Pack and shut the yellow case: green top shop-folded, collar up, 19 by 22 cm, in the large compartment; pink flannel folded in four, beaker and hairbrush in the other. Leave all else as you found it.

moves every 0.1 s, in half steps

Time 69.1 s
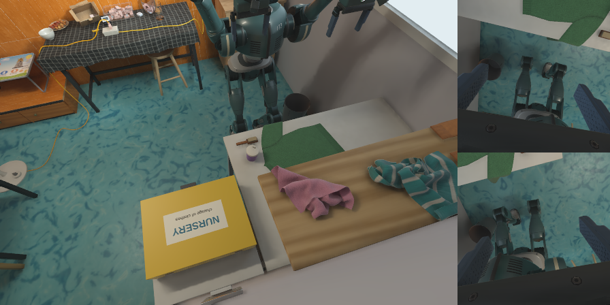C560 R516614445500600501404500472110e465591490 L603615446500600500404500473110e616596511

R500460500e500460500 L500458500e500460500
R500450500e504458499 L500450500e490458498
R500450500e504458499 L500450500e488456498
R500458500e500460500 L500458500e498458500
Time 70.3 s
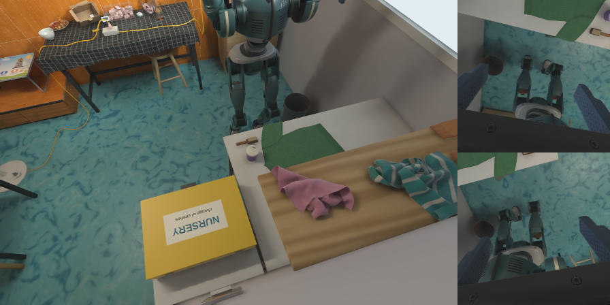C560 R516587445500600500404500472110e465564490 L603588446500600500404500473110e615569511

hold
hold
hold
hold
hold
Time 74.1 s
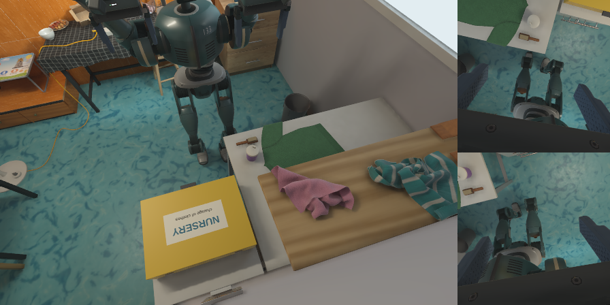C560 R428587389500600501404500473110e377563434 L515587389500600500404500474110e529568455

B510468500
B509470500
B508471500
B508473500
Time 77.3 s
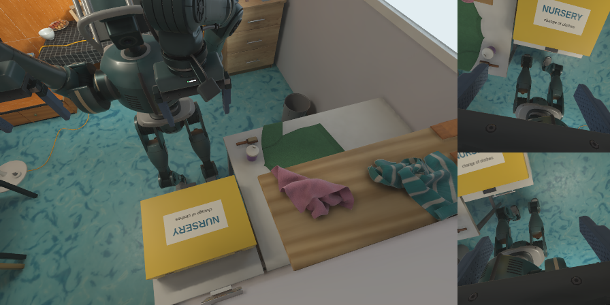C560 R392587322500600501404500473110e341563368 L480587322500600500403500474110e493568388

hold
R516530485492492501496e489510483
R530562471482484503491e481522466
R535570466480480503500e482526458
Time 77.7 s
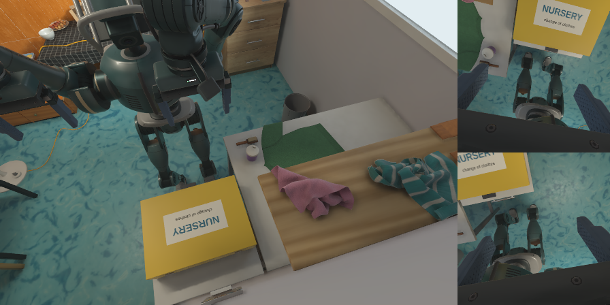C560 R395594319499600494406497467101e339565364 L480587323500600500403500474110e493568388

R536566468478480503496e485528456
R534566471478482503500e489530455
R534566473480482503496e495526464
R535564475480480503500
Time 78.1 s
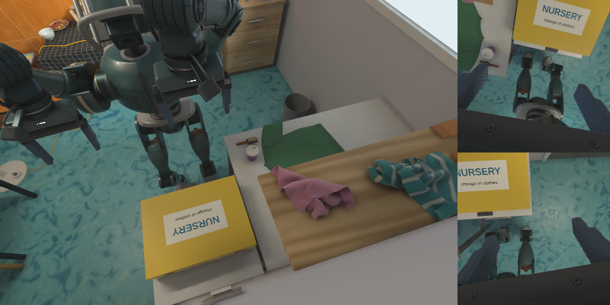C560 R403609312498598478411488455093e337571355 L480587322500600500403500474110e493568388

R533562477478480503495
R532562481478482503500e503514477
R530560483480482503496e505512479
R530560487480480503500e506508487
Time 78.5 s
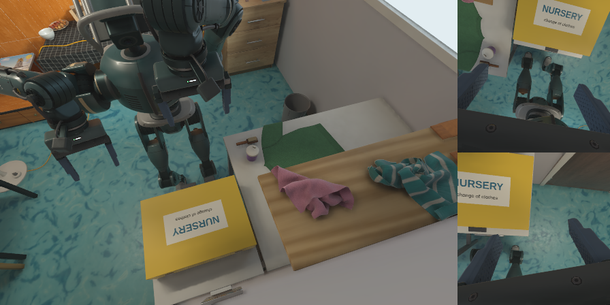C560 R410623308500593463419478445084e338573350 L479587322500600500403500474110e493567388

R529558492480480503496e511504490
R528556498480482503500
R527556502480482501497
R527556504480480503500
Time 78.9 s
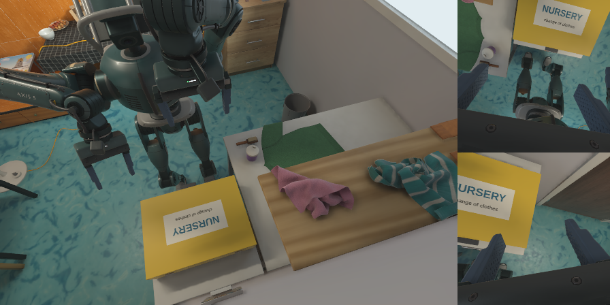C560 R416636307505586449428467438077e341574348 L480587323500600500403500474110e493567388

R527552506478480503497
R527552508478482503500e532496495
R526552508480482503497e538496494
R527550508480480503500
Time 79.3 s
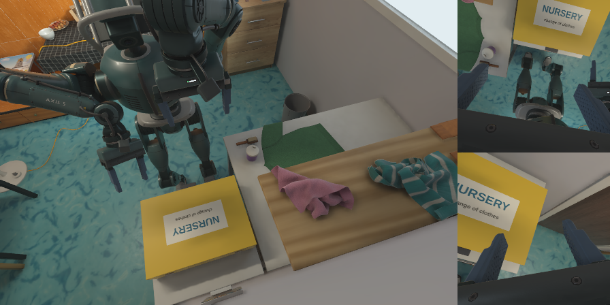C560 R422647308511577437439455435071e348574346 L480587323500600500403500474110e493568388

R527550508480480503500
R528550510480482503500
R527548508480482503495
R527548506480480503500
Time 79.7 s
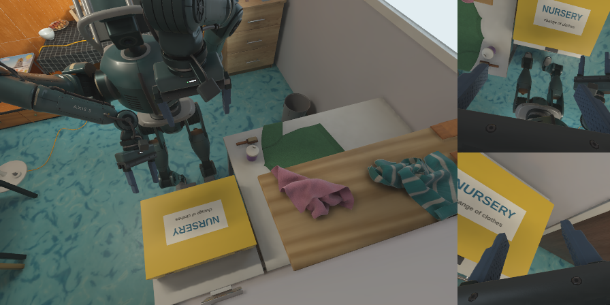C560 R428659310519567428449443435066e359576342 L480587323500600500403500474110e493568388

R525546506478480503497e560520481
R523544507478482503500
R523544507480482503497
R521542507480480503500
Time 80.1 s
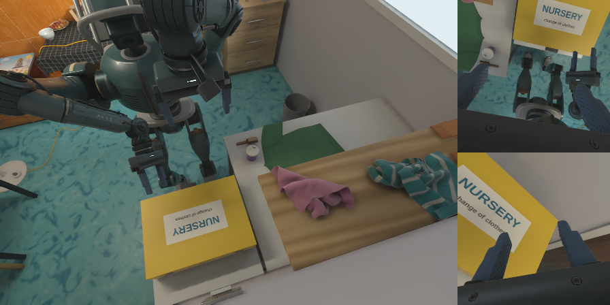C560 R434669311528555421460432438060e372582337 L480587323500600500403500474110e493567388

R517540506478480503497
R514540510480482503500
R512538514481482505496
R511534521481482505500e535556477
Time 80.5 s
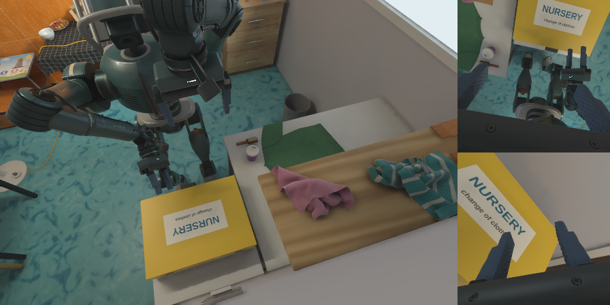C560 R437677314539543419471422445053e383591333 L480587322500600500403500474110e493567388

R508534527480482503497e524568470
R503534532480482503500e524572474
R504532538480480503497e525570480
R502530540480482503500e526574486
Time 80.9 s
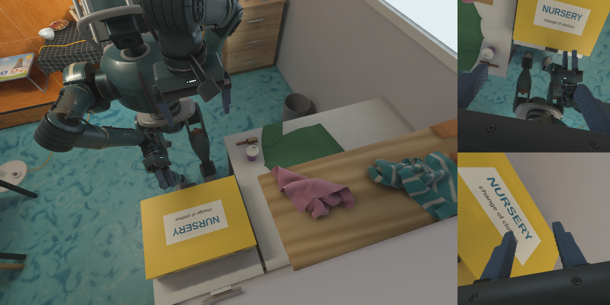C560 R438685321550532419481413454047e388606327 L479587322500600500403500474110e493567388

R500532542480482503496e522576487
R500532540480480503500e501588482
R498534539480482503497e467606470
R495536533480482503500e435622473
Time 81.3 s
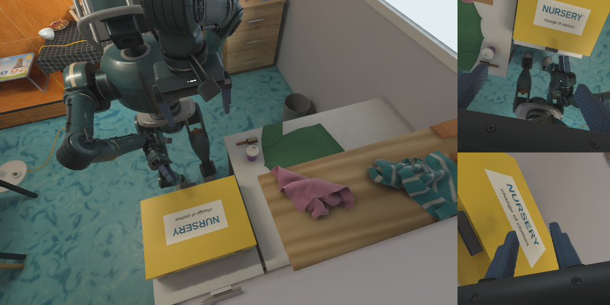C560 R438692330560521423488407465040e388626323 L480587323500600500403500474110e493567388

R496536529480482503500e420616479
R496536527480482503500e424602493
R498538525480482503500e432588504
R497540521480482503500e439574509
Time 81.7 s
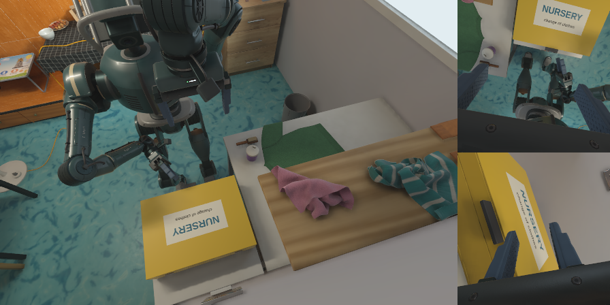C560 R437700336569512429494403478040e371650321 L479587322500600500403500474110e493567388

R497542521480482503500e445564514
R497544521482482503500e450556518
R497544519482482503500e456548519
R496546517482482503500e464542517
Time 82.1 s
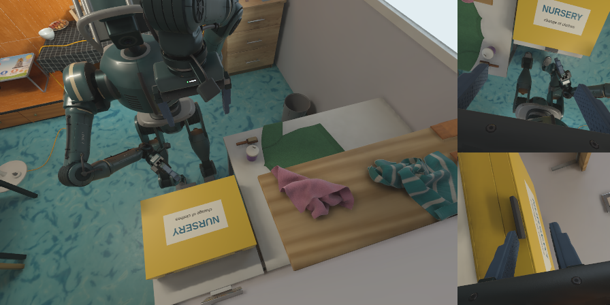C560 R437710340578503438498400492040e360663325 L479587323500600500403500474110e493567388

R496542515484484502500e472534516
R497526509490490501500e483520511
hold
hold
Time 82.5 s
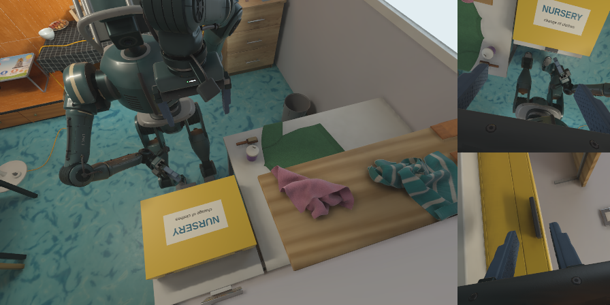C560 R436716342583500444500400500040e356668327 L479587322500600500403500474110e493567388

hold
R521498489500500502496e490504503
R541498476500500502492e485512508
R544500471e487516510
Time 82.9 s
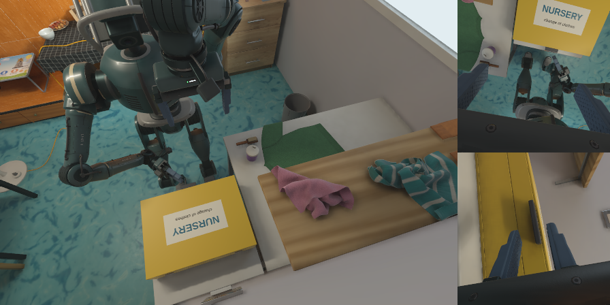C560 R441716339583500444500400500032e355669328 L479587323500600500403500474110e493567388

R541500474500500500496e493514509
R533498479e493514509
R528498484500500500496e491514509
R519500489e493512509
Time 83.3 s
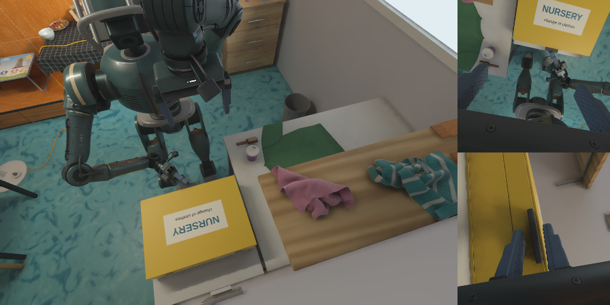C560 R449715334583500443500400500024e353672330 L480587322500600500403500474110e493567388

R511500492e495510507
hold
hold
R500500500
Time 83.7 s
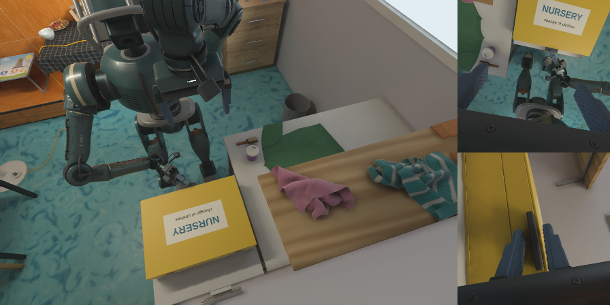C560 R450715333583500444500400500024e352673331 L480587322500600500403500474110e493567388

R500500500500500500494
hold
hold
hold
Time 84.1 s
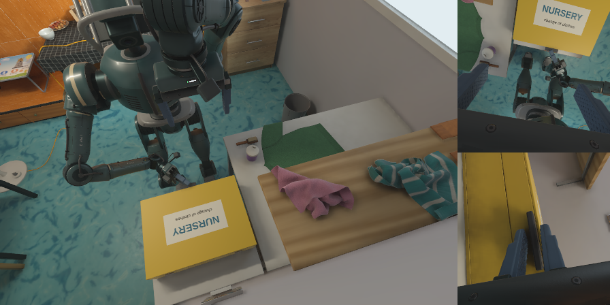C560 R450715333583500444500400500018e352673331 L480587322500600500403500474110e493567388

R500500500500500500494
hold
hold
hold
R500492500504500501500e490498501
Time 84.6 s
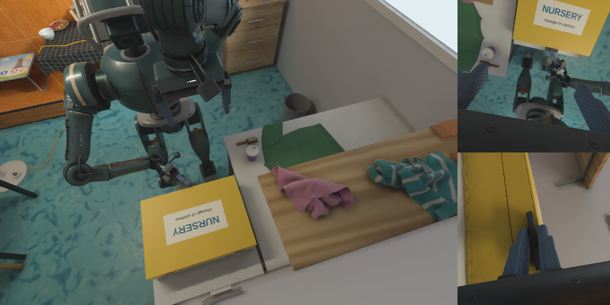C560 R450715333583500444500400500012e352673331 L480587322500600500403500474110e493567388

R502484498506500501500e482496501
R502480498506500501500e482496501
R502478498506500501500e482494499
R500478498506500501500
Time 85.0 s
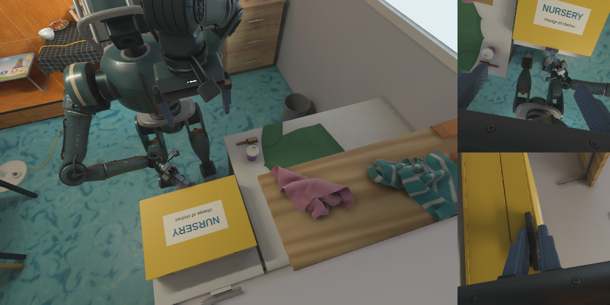C560 R450711332582505444502400494012e348672331 L480587322500600500403500474110e493567388

R500476500506500501500
R502478500504500501500
R502478498504500501500
R500486500
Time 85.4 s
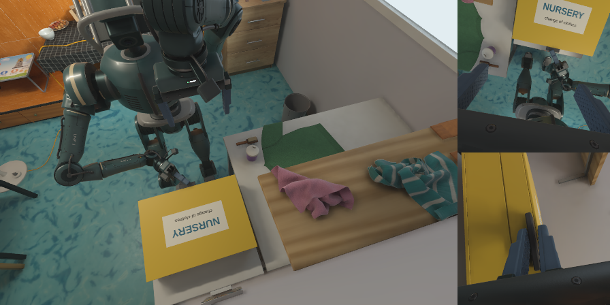C560 R451707332582508444503401490012e347670329 L480587322500600500403500474110e493567388

hold
hold
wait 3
L495504497498500502500
L489510492499500506500
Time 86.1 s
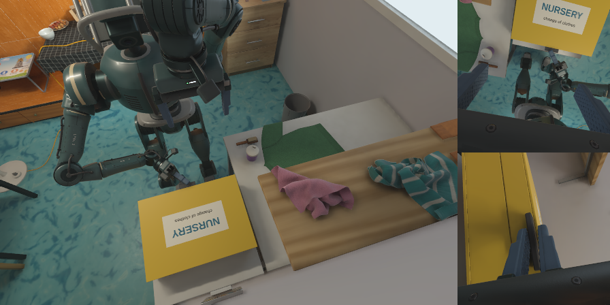C560 R451707332582508444503401490012e347669329 L479588322499600500403499474110e493568388

L482518485498498510500
L474524478496498517500
L466530473495496523500
L457536470496494527500
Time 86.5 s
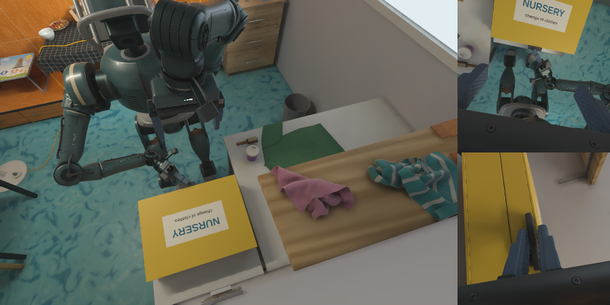C560 R451707332582508444503401490012e347669329 L472594316484599497405484472110e496570386

L447536469495492533500
L437536469496490539500
L431532470501488544500
L423526471503484550500
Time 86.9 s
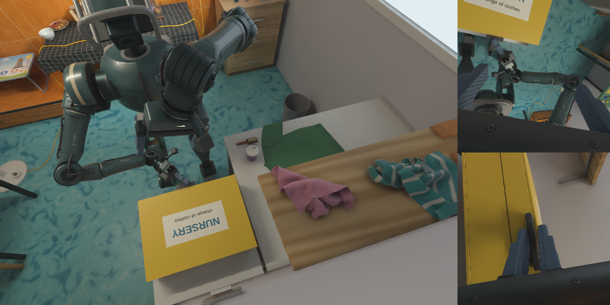C560 R451707332582508444503401490012e347669329 L458602310455589494418456464110e502575383

L419518474506478554500
L418506478513474559500
L420494481520470564500
L427484483526466569500
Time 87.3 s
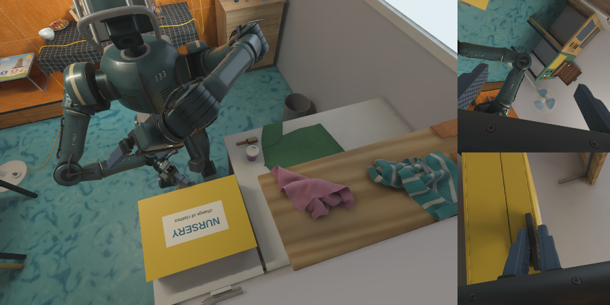C560 R451707332582508444503401490012e347669329 L440602305422562489454432443110e510582380

L437472483533464572500e549552491
L451464481541462573500e547556491
L468458478549462574500e544556496
L488458475555462573500e544556499
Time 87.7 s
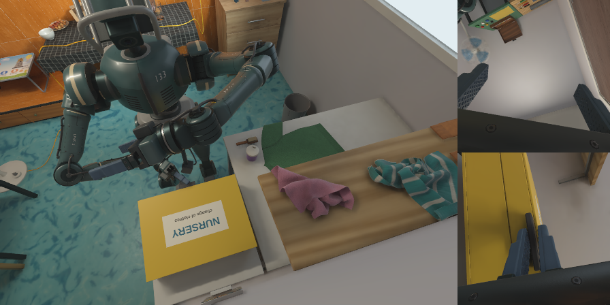C560 R451707332582508444503401490012e347670329 L431594300404518476511447416110e520594378

L506464473561462572500e543556504
L524476470567462571500e542558508
L538490468571464570500
L548504469573466568500
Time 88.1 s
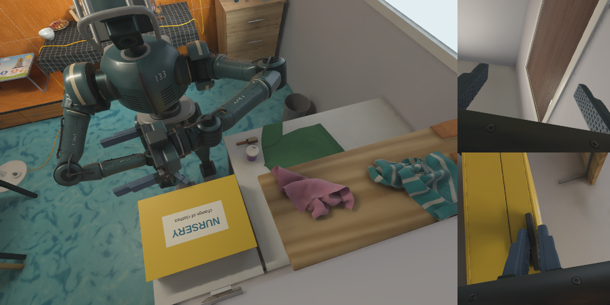C560 R451707332582508444503401490012e347669329 L437590293414487450548513413110e529606380

L554522472574468564500
L560542479576468562500
L561558487577470557500
L560572497575470554500
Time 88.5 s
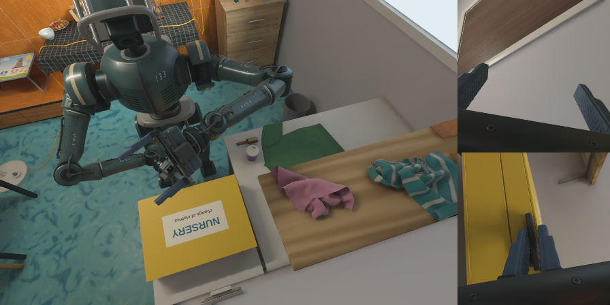C560 R451707332582508444503401490012e347669329 L450601290436490424543577453110e536618385

L556582508572470548500
L551592519571472544500
L545596532568472538500e521528533
L541596542564472533500e519534532
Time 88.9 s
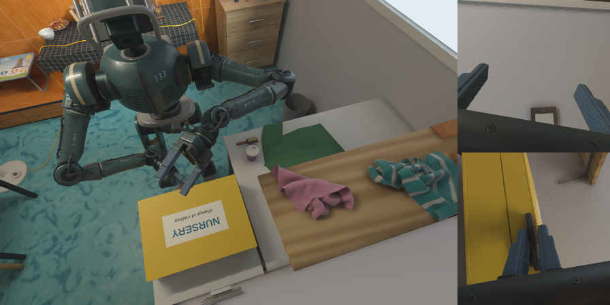C560 R451707332582508444503401490012e347669329 L461621295454516413518598509110e541627391

L536594549559474528500e517530532
L533590556556476522500e515522530
L527584561551476519500e510524527
L523574561547478515500e510520525
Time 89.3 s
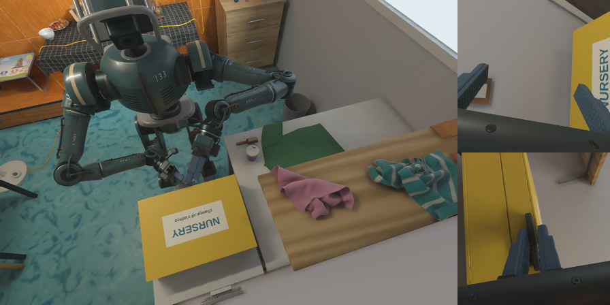C560 R450707332582508444503401490012e347669329 L468641308465545418496587549110e544633398

L523566559542480510500e510514525
L520556556535482507500e507512521
L516548550529484506500e507510519
L513540545525488502500e504504516
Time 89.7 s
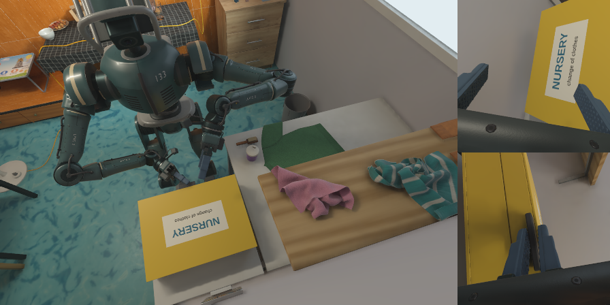C560 R450707332582508444503401490012e347670329 L472653320472563427483571568110e546636403

L511528535520490501500e503506510
L508520527514492502500
L504512516508496501500
L501504506
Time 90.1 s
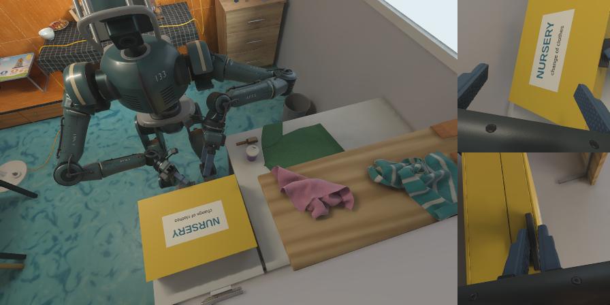C560 R451707332582508444503401490012e347669329 L474656325475569432479564574110e547637406

hold
L500500500
hold
L500500500500500500486
L498512500494502501500
L494530501486504500474
L492538503482506501500
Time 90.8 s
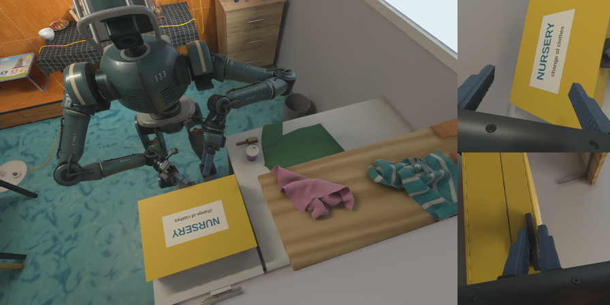C560 R451707332582508444503401490012e347669329 L473660325474566429480568571090e547639408

L493540505482508501478
L491540509482508501500
L492540511480506501480
L492538511480506501500
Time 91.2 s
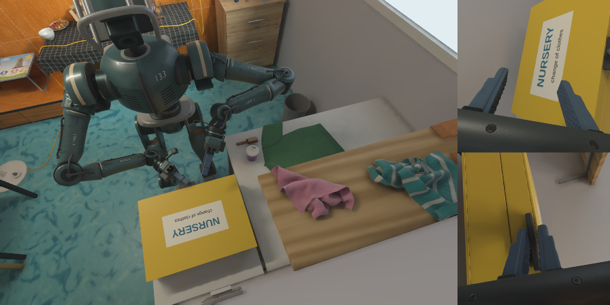C560 R451707332582508444503401490012e347669329 L472668327470556423483576563064e548644416

L492540513482508501481
L494540515482508501500
L494540517480506501485
L493540521484506500500
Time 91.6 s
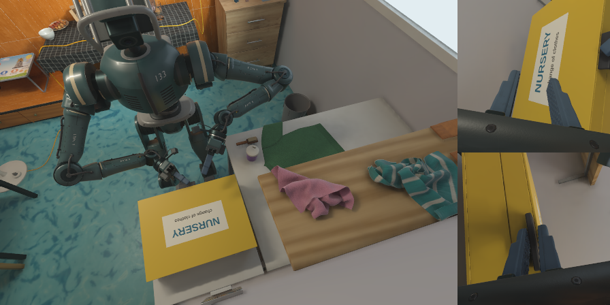C560 R451707332582508444503401490012e347669329 L470678330465543417486586550032e548648423

L492540527488508500488
L491540536490508499500
L488540544490506499489
L487540546490506501500
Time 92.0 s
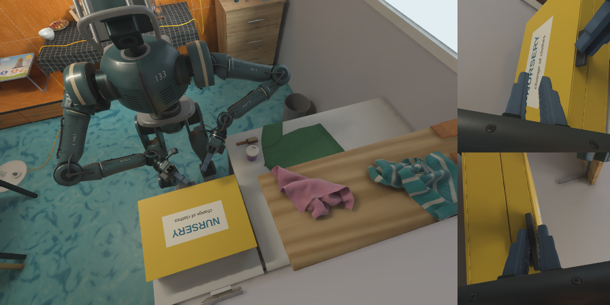C560 R451707332582508444503401490012e347669329 L468687338460536415488589543011e547651431

L487540546490508501489
L487542538490508499500
R500498500500500500496 L492544529490508499500
L493548519492506501500
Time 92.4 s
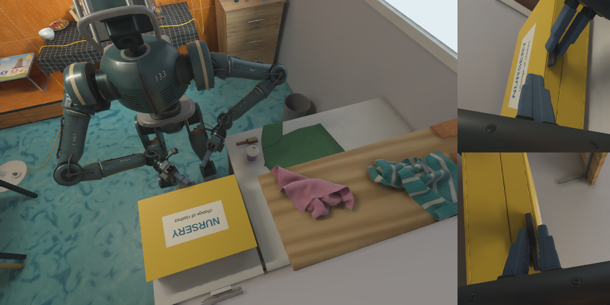C560 R451707332582508444503401490012e347669329 L465696347455529415490592537000e545655438

R500498500500500500494 L489552510494502499500
R500498502 L486556502
L482560499498500498500e481550493
L477558497
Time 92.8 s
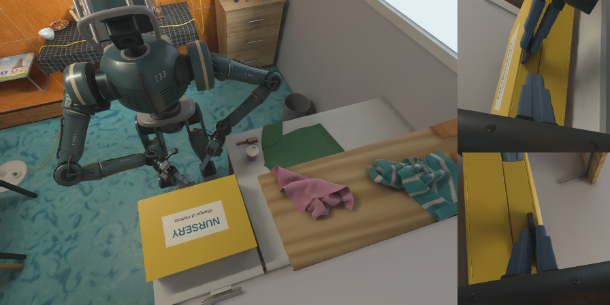C560 R451707332582508444503401489007e347669329 L462709348455527415490593534000e541665438

L477552493496500499500
L476544487
L474536478
L476530461
